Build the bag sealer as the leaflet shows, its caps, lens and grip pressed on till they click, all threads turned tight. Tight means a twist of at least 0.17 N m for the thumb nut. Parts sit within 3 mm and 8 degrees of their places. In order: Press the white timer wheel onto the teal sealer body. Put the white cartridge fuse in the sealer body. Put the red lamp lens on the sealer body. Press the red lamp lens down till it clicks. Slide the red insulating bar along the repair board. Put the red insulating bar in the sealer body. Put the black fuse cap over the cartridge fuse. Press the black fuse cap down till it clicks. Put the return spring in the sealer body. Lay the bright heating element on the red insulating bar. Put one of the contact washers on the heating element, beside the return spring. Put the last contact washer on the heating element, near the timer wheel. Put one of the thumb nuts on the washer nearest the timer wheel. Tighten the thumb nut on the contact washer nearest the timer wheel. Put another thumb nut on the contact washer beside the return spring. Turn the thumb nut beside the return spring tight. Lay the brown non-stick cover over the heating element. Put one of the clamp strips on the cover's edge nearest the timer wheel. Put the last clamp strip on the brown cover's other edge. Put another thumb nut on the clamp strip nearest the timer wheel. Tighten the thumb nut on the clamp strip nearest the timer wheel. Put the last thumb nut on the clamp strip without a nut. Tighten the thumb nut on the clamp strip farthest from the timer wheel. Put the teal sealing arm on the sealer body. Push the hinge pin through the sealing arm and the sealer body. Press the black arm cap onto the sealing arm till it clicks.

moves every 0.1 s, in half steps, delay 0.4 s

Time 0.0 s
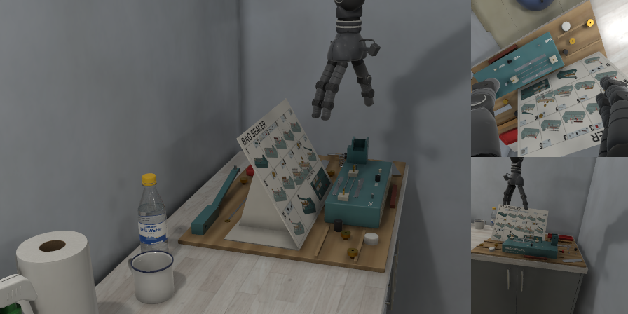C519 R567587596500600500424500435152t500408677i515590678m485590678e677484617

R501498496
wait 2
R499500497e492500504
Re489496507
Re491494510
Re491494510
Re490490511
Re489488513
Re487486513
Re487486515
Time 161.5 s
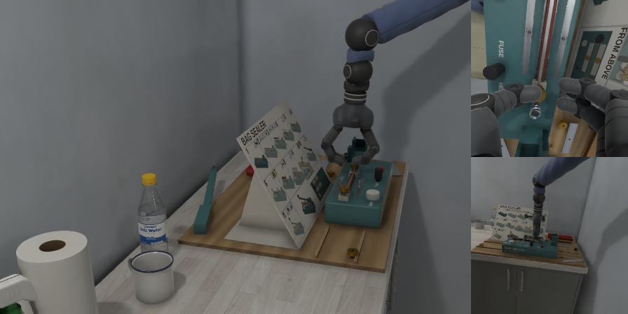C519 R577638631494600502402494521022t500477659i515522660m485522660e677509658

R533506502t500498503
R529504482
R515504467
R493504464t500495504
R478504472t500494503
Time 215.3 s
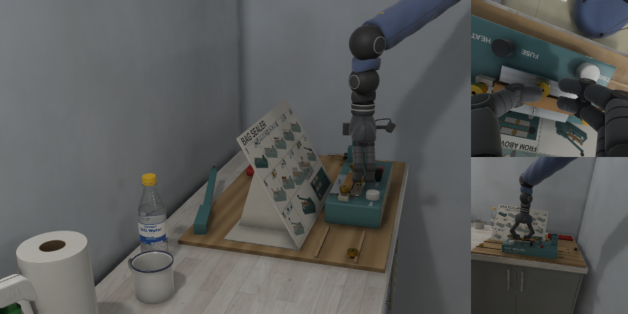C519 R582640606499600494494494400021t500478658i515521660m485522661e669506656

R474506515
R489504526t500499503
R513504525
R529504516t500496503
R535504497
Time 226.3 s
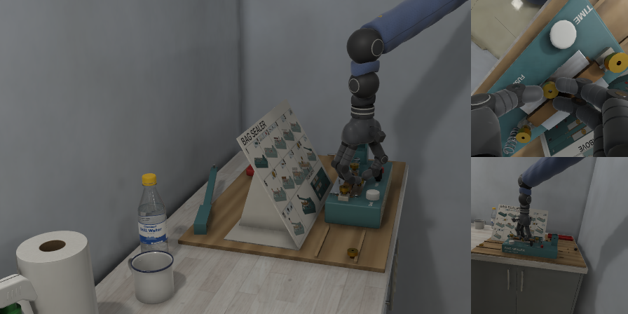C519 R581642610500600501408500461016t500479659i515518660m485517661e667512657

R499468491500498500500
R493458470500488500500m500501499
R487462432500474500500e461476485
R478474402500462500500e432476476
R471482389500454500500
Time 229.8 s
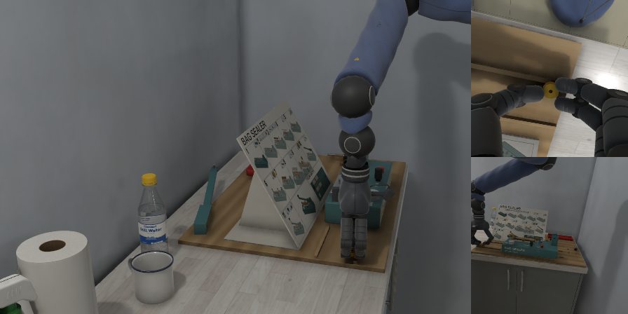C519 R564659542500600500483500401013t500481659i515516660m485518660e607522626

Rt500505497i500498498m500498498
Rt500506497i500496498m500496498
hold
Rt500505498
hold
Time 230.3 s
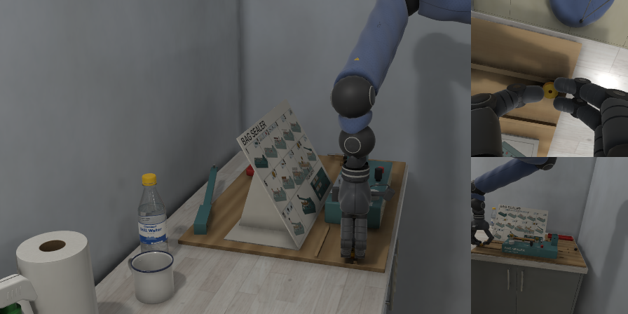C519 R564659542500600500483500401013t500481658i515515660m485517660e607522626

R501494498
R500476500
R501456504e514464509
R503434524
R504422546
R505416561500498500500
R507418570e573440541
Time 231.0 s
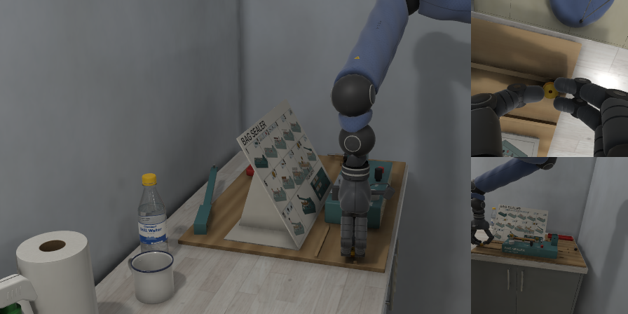C519 R564657542500600500483500401012t500481659i515515660m485517660e607521627

R505430582500498500500e579448541
R504446590e581464542
R505466599501498498500e579478541
R505480605501496498500
R505494607
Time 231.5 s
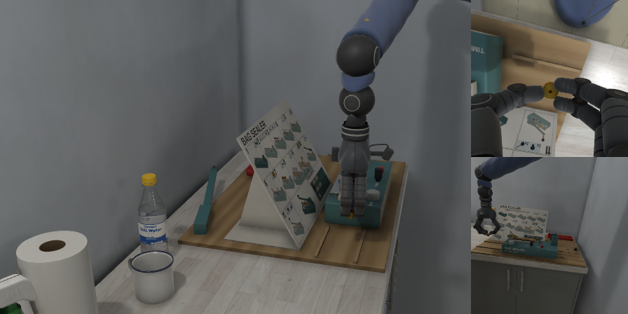C519 R565637555499600500484500401012t500481659i515515660m485517660e621505635

R507504607502498501500
R507512606502498501500e562510529
R507516601502498501500e555512525
R505520588502498501500e541514518
R504522571502498501500
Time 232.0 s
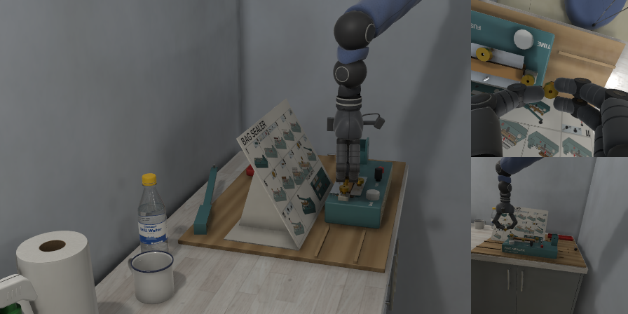C519 R566629583500600499486499401012t500481659i515515660m485517660e643499646

R504516552502498501500
R504510533
R501504515
hold
hold
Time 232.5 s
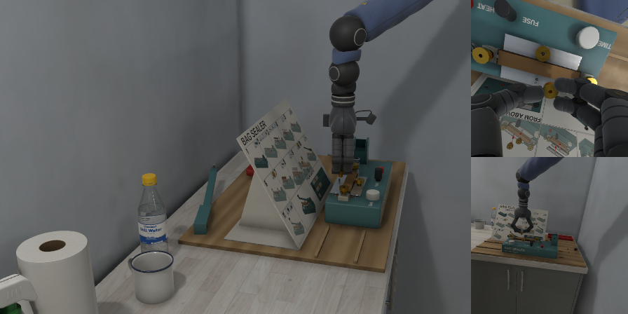C519 R568634608500600499488499401012t500481659i515515660m485517660e656502652

hold
hold
R503502497
R503506497
R501508496
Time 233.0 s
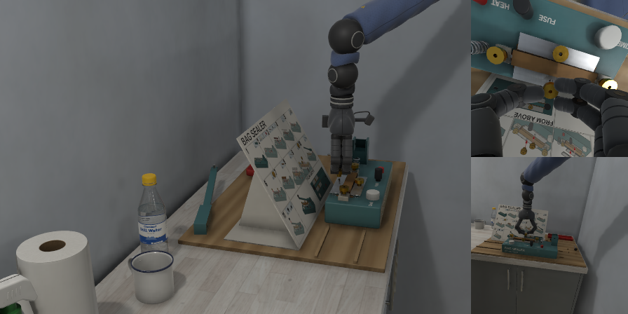C519 R568637614500600500489500401012t500481659i515515660m485517660e658503653

R501508496
R501508496
R501508496
R501506496
R501506498
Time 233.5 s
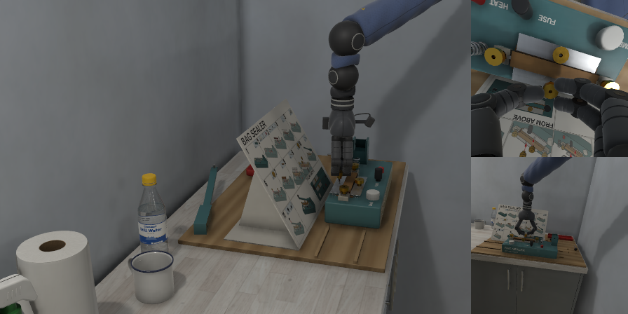C519 R568638614500600500489500401012t500481659i515515660m485517660e658504653

R501504498
R501496496
hold
hold
hold
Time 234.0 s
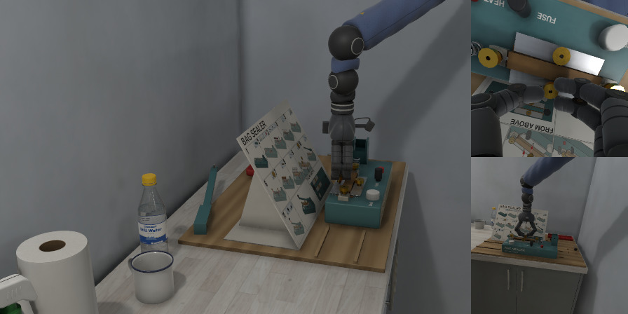C519 R568641614500600500489500401012t500481658i515515660m485517660e657506653

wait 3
Rt500502499i500498499m500498499
Rt500499500i500501500m500501500
Rt500498500i500502500m500502500
Rt500496500i500504500m500504500
Rt500496500i500506500m500504500
hold
R499498497t500499500
hold
R501492498
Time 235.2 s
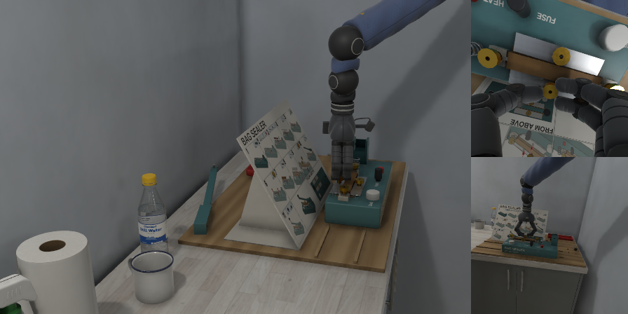C519 R568641614500600500489500401017t500478659i515517660m485519660e658506653

R501484496
R499486489496500501500
R498494480489500501500
R499502483489498501500
R499506489
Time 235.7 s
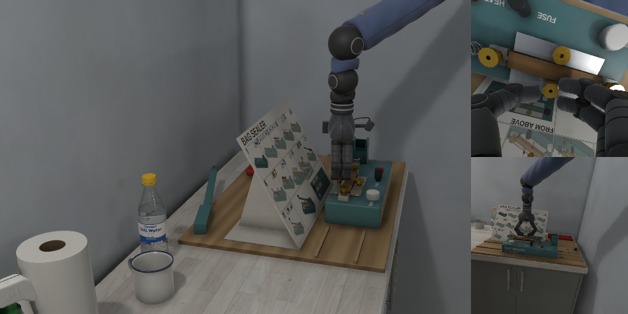C519 R568641614500600500489500401022t500477659i515521660m485521660e658506653

R508506490
R521504482
R518504472
R502504467
R482504473
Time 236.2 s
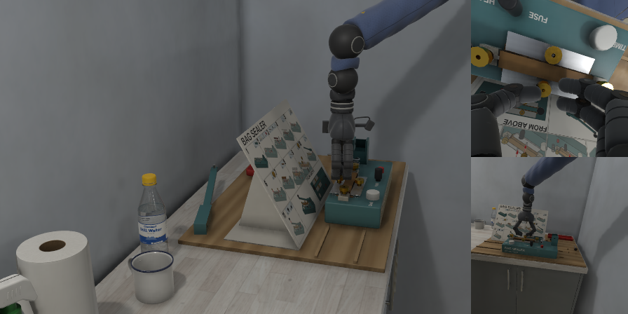C519 R568640611499600494490494401022t500477658i515521660m485521660e659507654

R466504487e471504492
R468502506t500500502e477502492
R481502525e496502499
R505502529
R526502523t500497503
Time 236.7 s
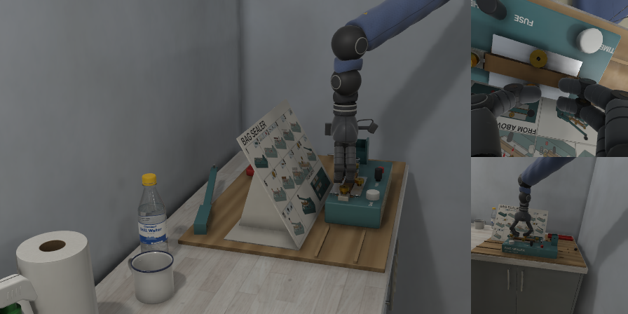C519 R568640606499600494490494401022t500477657i515521660m485521660e658508653

R536502506t500496503
R536502487t500495504
R520502471t500495504
R501504465
R482504473t500497503
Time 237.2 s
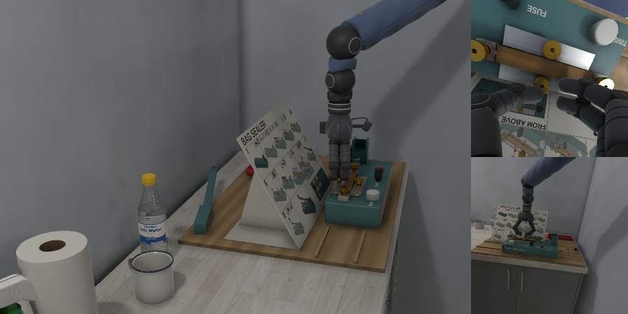C519 R567640611499600494490494401019t500480657i515521660m485521660e658507653

R466506489
R468506508e477502492
R482506523e494502498
R504504527
R522504522
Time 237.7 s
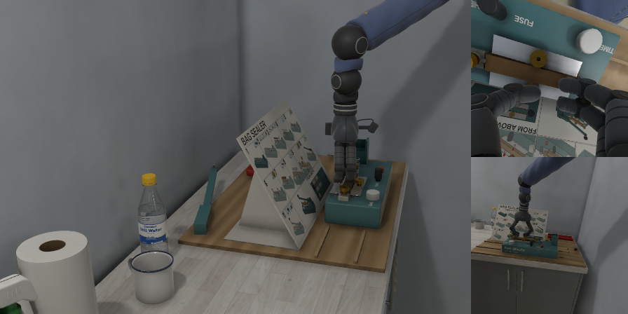C519 R568640606499600494490494401023t500476659i515521660m485522660e658508653

R534504507
R536504487t500495503
R522504471
R501504465
R482506473
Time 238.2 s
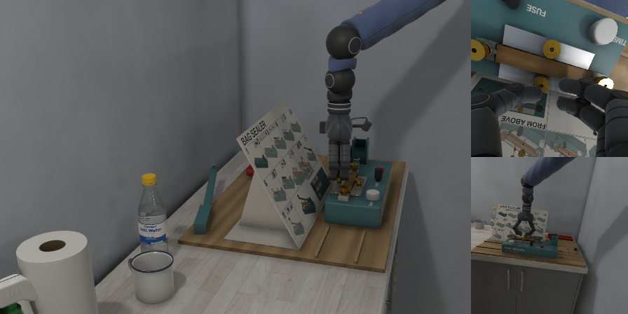C519 R567640611499600494490494401021t500478658i515521660m485522660e658507653

R466506487t500500502
R470506507e479504493
R482506523t500500502
R503504528
R522504522
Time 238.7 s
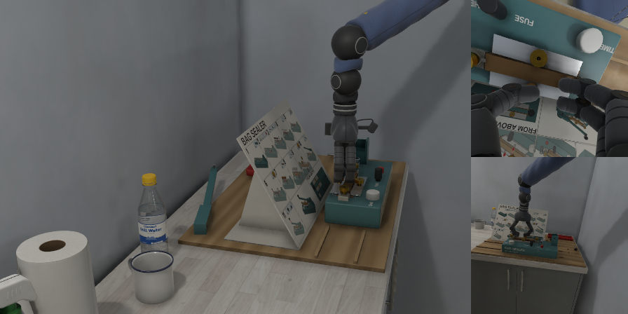C519 R568640606499600495490495401024t500475659i515521660m485522660e658508653

R534504505
R536504487t500496503
R522504471t500496503
R503504465t500496503
R482506473
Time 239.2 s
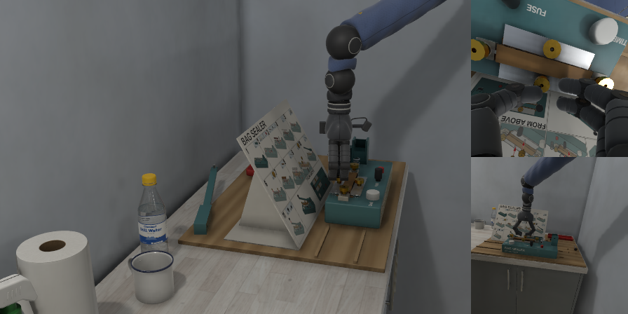C519 R567640611499600494490494401020t500479658i515521660m485522660e658507653

R466506487t500499502e469508492
R468506506e477502492
R482506523t500499502
R503504528t500498502
R523504525
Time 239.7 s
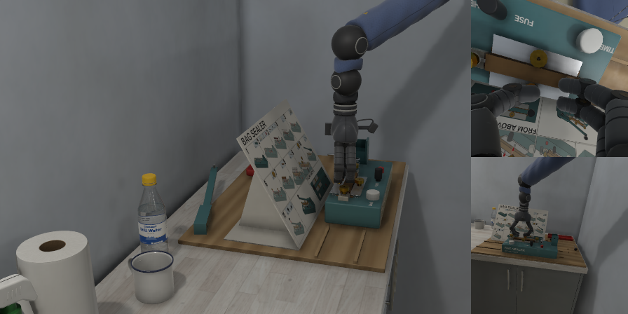C519 R568640606499600495490495401024t500475659i515521660m485522660e658508653

R534504507
R536504487t500496503
R520504471t500496503
R501504465
R480506472
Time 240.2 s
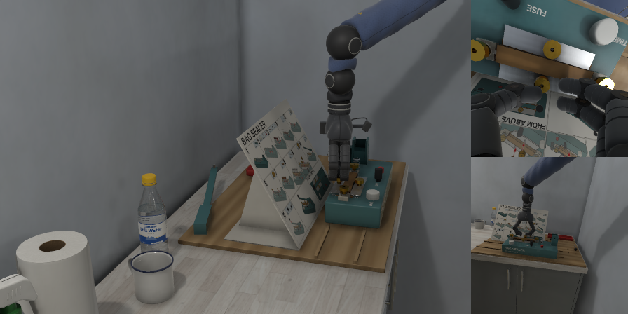C519 R567640611499600494490494401020t500478658i515521660m485522660e658507653

R466506487e469506492
R468506506t500500502e480506496
R482506523e499508502
R506504527e515504505
R524504523e528504509
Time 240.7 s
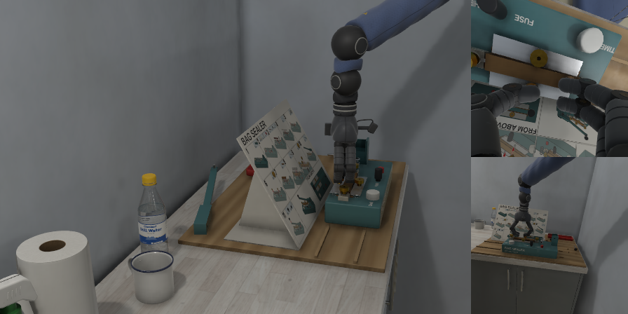C519 R569640606499600495490495401024t500475659i515521660m485522660e657508653

R534504505
R536504487t500496503
R522504471t500496503
R501504465
R482506473
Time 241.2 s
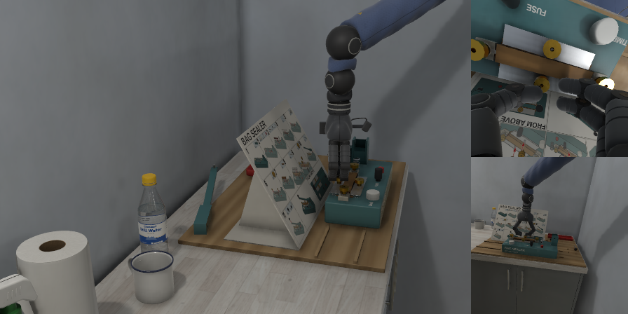C519 R567640611499600494490494401020t500479658i515521660m485522660e657507653

R466506487
R468506506
R481506525
R503504528t500498502
R524504523e528500509
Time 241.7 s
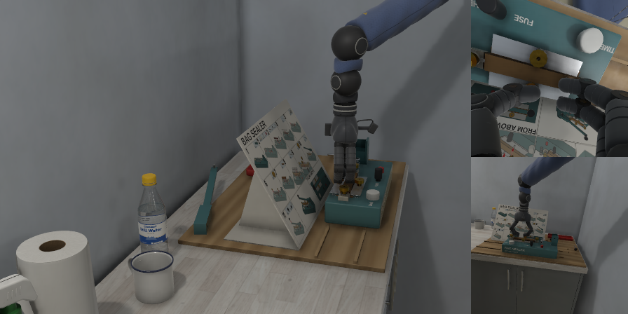C519 R568640606499600495490494401023t500476659i515521660m485522660e657508653

R536504506
R537504485
R522504471
R501504465t500498502
R493506470
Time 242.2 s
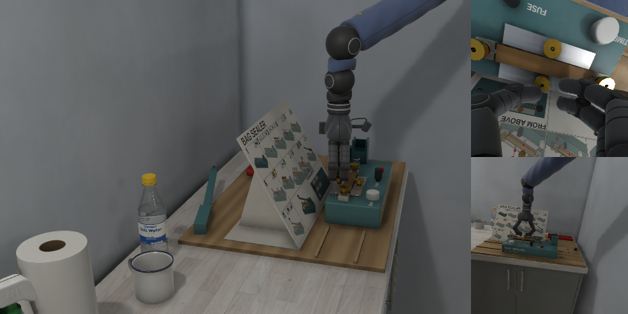C519 R566641611499600494490494401021t500478658i515521660m485522660e657507653

hold
Rt500500502
hold
hold
R489504496t500501502
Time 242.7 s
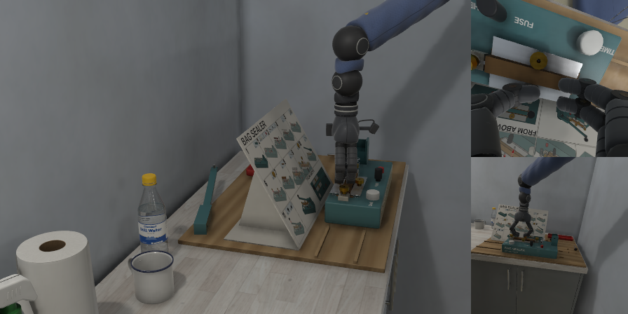C519 R569640606499600495490494401024t500475659i515521660m485522660e658507653

R473504498
R470504509
R482504523
R504504527
R524502523t500497502e527502509
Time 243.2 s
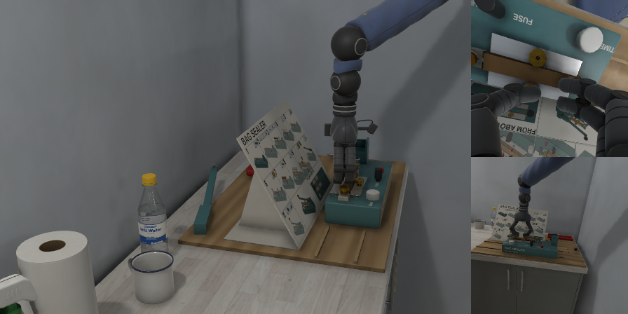C519 R568640606499600494490494401022t500477659i515521660m485522660e657508653

R536502506t500495502
R536502487
R522504471
R501504465t500497502
R480504472
